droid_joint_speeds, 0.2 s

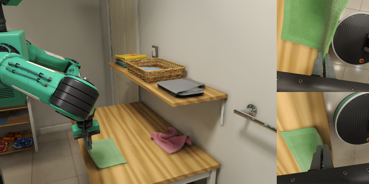R joints 80 60 -120 135 53 -57 -5, 358 -218 126, 7 17 -98, -100 0 -7, 3. L joints 62 32 -98 127 52 -77 8, 362 40 126, 6 -17 -98, -100 0 -6, 3. Torso joints 720. Base. Camera 228 -1192 679, 34 89 -30, 93 -37 -2

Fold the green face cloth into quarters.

[0.14, -0.20, 0.06, -0.47, 0.87, 0.05, -0.53, 1.00, 0.08, -0.01, 0.14, -0.47, 0.68, 0.20, -0.51, 0.97, 0.011, 0.000, 0.000, 0.00]
